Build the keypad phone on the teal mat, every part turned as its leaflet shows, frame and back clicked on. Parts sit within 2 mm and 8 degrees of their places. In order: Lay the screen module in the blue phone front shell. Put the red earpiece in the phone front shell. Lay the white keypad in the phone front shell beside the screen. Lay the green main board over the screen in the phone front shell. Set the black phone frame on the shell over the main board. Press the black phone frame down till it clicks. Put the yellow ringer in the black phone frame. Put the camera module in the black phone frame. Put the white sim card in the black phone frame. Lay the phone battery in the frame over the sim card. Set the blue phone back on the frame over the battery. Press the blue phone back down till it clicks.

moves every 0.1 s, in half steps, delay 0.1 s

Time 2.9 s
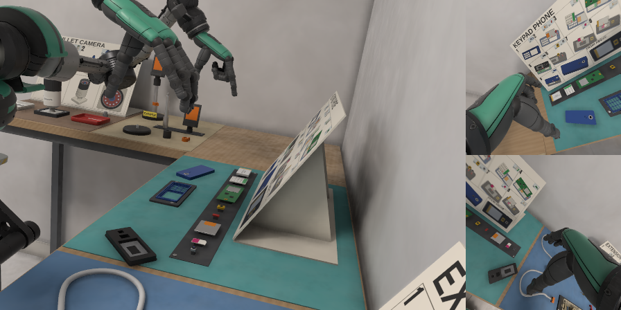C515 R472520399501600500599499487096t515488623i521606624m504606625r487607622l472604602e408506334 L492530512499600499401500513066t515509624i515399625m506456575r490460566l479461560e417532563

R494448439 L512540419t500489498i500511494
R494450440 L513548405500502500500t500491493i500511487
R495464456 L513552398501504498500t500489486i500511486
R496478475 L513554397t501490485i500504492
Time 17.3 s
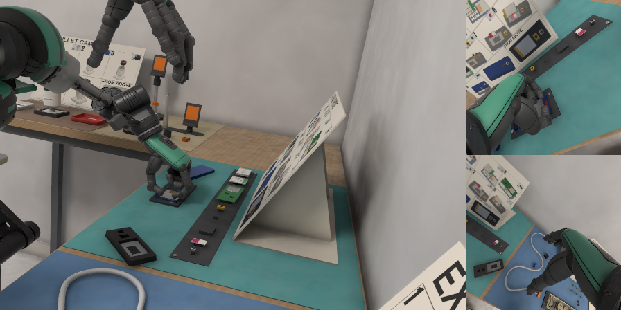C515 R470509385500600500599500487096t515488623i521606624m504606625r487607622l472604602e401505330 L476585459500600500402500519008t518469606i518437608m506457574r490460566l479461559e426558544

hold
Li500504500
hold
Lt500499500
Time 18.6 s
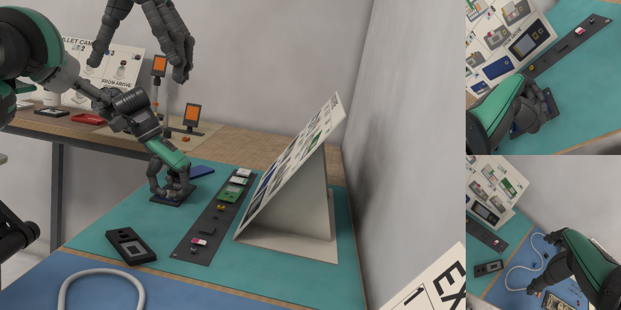C515 R470509385500600500599500487096t515488623i521606624m504606625r487607622l472604602e401505330 L476586459500600499402500519000t518463606i519443608m506457574r490460566l478461560e426558544

hold
L501500503
hold
hold
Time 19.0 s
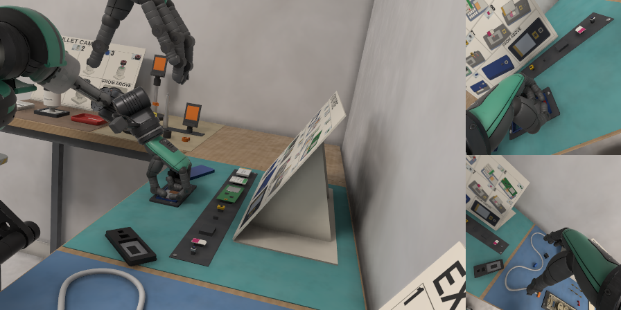C515 R470509385500600500599500487096t515488623i521606624m504606625r487607622l472604602e401505330 L477587460500600499402500519000t518463606i518443608m506457574r490460566l478461560e426558544

L500492500
L500484500
L500478500
L498478499
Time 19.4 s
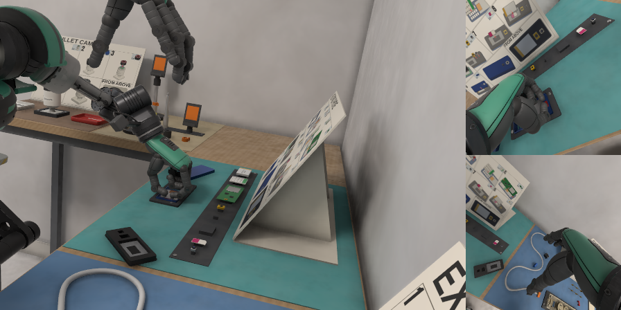C515 R470509385500600500599500487096t515488623i521606624m504606625r487607622l472604602e401505330 L477585460500600499402500519000t518463606i518443608m506457574r490460566l478461560e426557544

L498484499
hold
hold
hold
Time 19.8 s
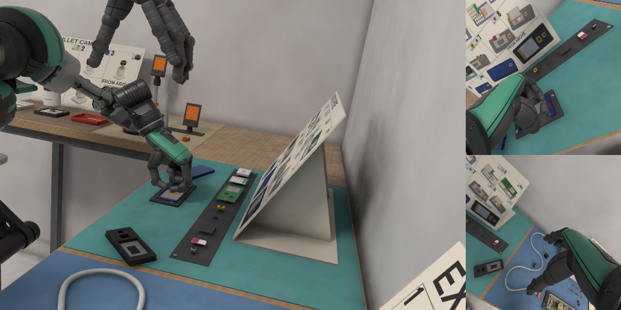C515 R470509385500600500599500487096t515488623i521606624m504606625r487607622l472604602e401505330 L477582460500600499402500519000t518463606i518443608m506457574r490460566l478461560e427557544

L500498500
L500496500
L498496499
L497498497
hold
L498502499
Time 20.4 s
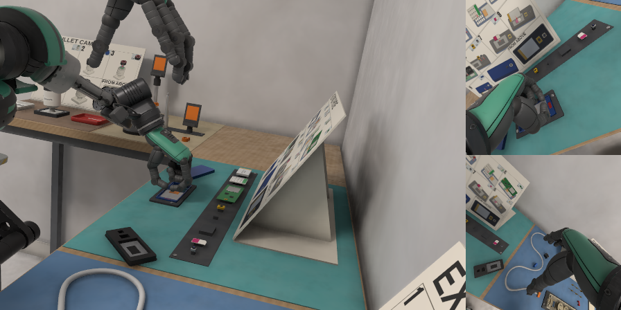C515 R470509385500600500599500487096t515488623i521606624m504606625r487607622l472604602e401505330 L476582459500600499402500519000t518463606i518443608m506457574r490460566l478461560e427557544

L500512500
L500524500
L500524500
L499518502
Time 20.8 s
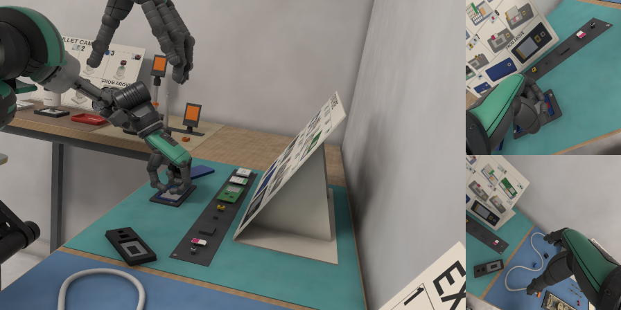C515 R470509385500600500599500487096t515488623i521606624m504606625r487607622l472604602e401505330 L476584459500600499402500519000t518463606i518443608m506457574r490460566l478461560e427558544

hold
L501504503
hold
L502500501
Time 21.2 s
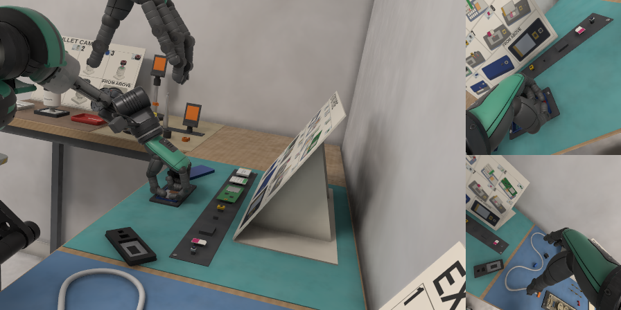C515 R470509385500600500599500487096t515488623i521606624m504606625r487607622l472604602e401505330 L476587459500600499402500519000t518463606i518443608m506457574r490460566l478461560e426558544

L502500501
L500498500
L499492502
L500486500
